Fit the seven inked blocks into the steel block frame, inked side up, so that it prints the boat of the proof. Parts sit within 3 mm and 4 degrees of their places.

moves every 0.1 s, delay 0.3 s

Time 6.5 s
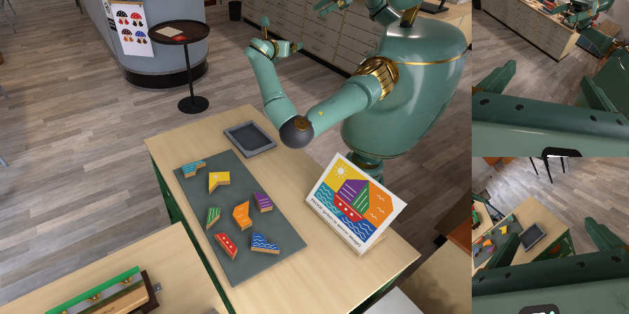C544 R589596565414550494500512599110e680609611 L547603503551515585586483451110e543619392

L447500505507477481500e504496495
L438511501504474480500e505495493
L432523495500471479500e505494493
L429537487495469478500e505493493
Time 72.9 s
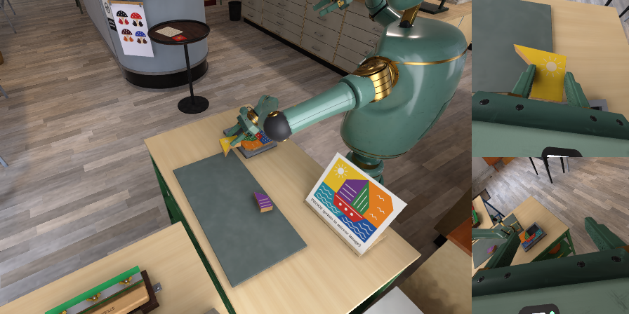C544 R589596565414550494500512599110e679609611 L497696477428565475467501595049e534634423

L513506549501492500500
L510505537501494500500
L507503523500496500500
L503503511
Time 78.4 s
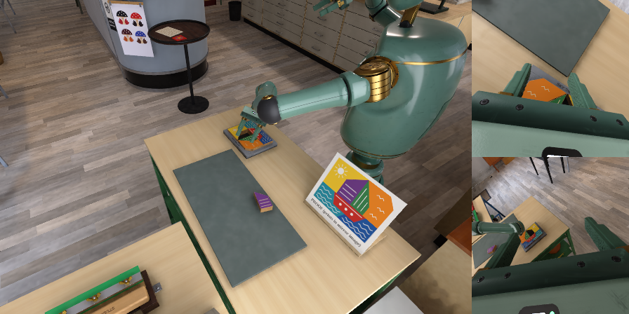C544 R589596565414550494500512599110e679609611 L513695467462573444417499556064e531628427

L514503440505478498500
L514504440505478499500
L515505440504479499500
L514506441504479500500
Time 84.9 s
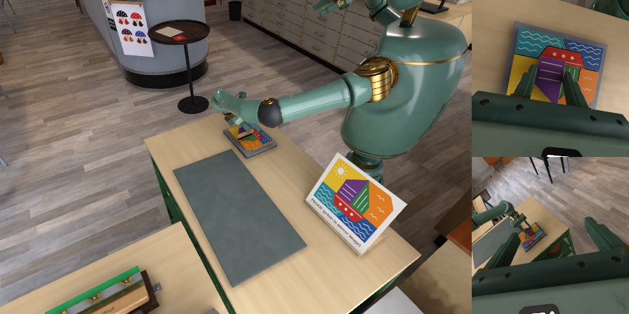C544 R589596565414550494500512599110e679609611 L515700498546585526549499413044e531629429

L501502499503500505500
L501502500
L501503500500500501500
L501503499
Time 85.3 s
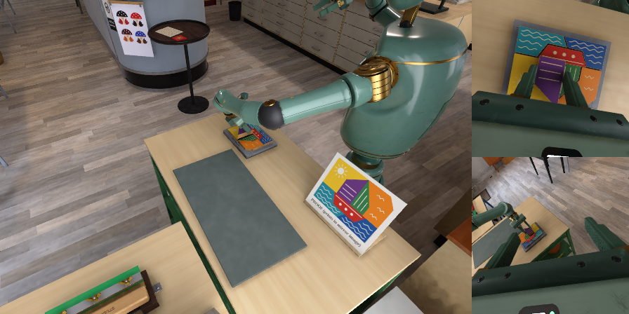C544 R589596565414550494500512599110e679609611 L515700497540587528549506413044e531629425

L503501499
L502501500499500499500
L501502500498500497500
L499503501497500495500
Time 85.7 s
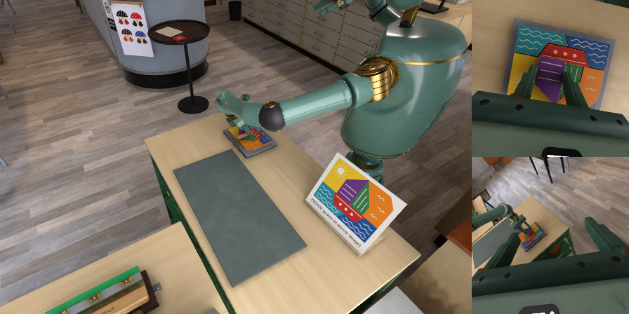C544 R589596565414550494500512599110e679609611 L515702497539587529549507413044e532629424

L499504502497500494500
L499504501498500496500
L500504500499500498500
L501505500
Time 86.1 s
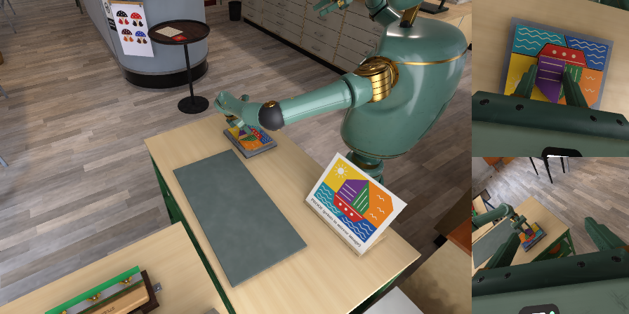C544 R589596565414550494500512599110e679609611 L515703497544586526549501413044e531631429

L500505500
L499505499
L500504499
hold
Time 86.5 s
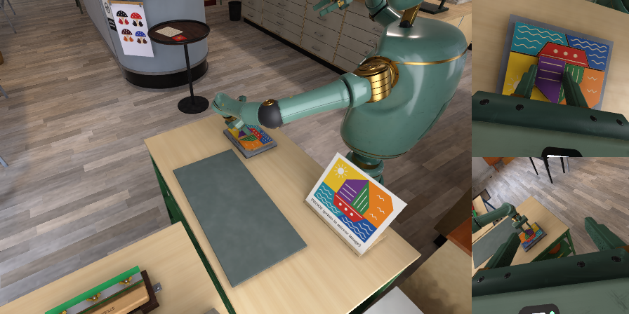C544 R589596565414550494500512599110e679609611 L515705498546585524549498413044e532632431

hold
L500500500
hold
hold
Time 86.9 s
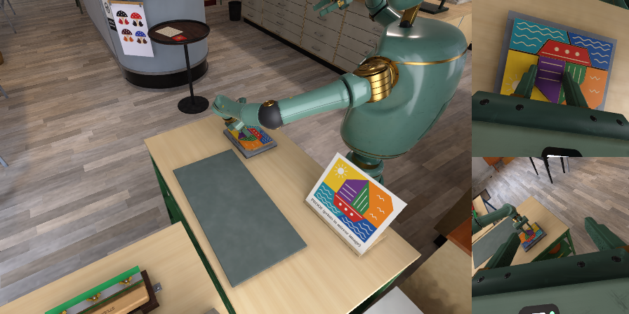C544 R589596565414550494500512599110e679609611 L515707498546585525549498413044e532633431

L500500500500500500514
L500500500500500500506
hold
hold
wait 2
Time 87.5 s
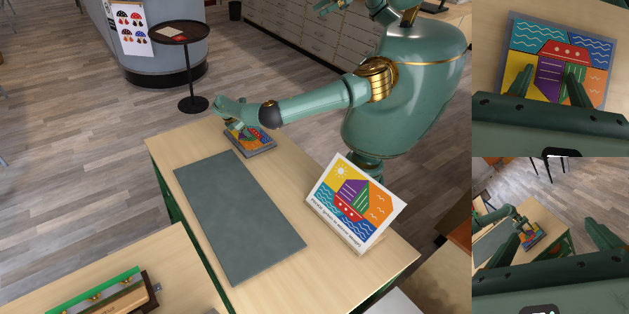C544 R589596565414550494500512599110e679609611 L515707498546585525549498413050e532633432

L501492499
L502484498500500500540e497488493
L508474495
L516468491
L522466487
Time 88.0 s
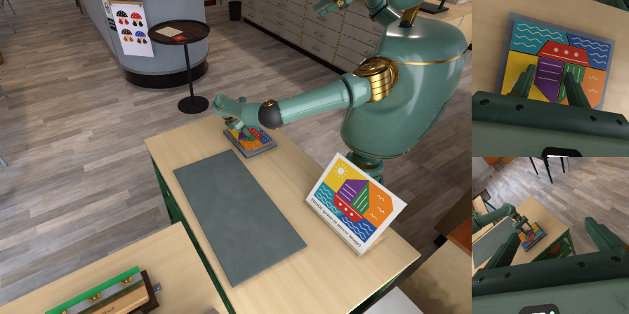C544 R589596565414550494500512599110e679609611 L515703497546585525549499413050e531630430

L525467485
L523473486
L517480490
L509489495
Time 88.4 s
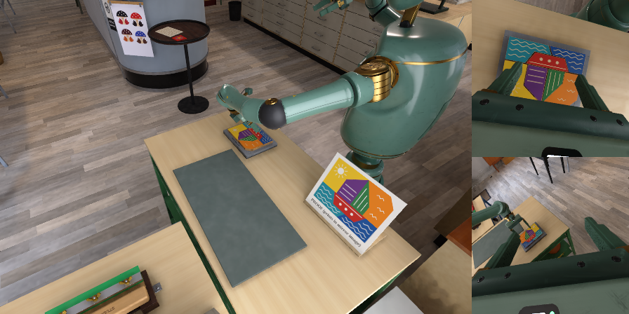C544 R589596565414550494500512599110e680609611 L524688492545586525549499413090e532623417

hold
hold
L501500500
hold
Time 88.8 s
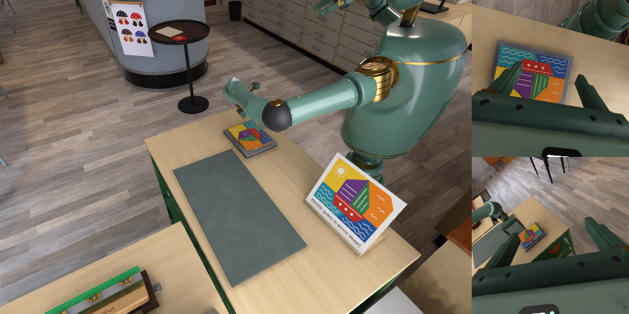C544 R589596565414550494500512599110e680609611 L527684490546585525549499413090e533620412

hold
hold
hold
hold
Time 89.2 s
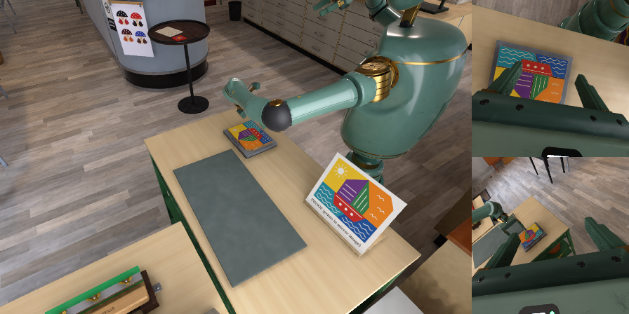C544 R589596565414550494500512599110e679609611 L528684490546585525549499413090e533620412

hold
hold
hold
hold
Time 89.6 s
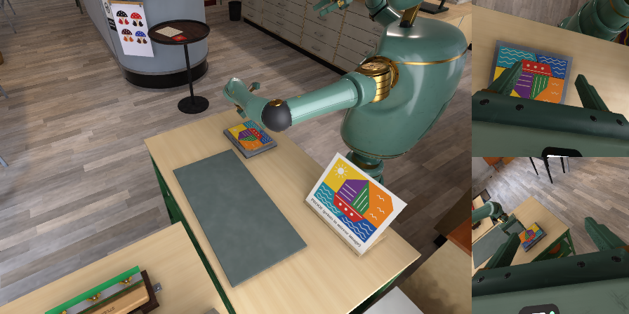C544 R589596565414550494500512599110e679609611 L528684490546585525549499413090e533620412

done
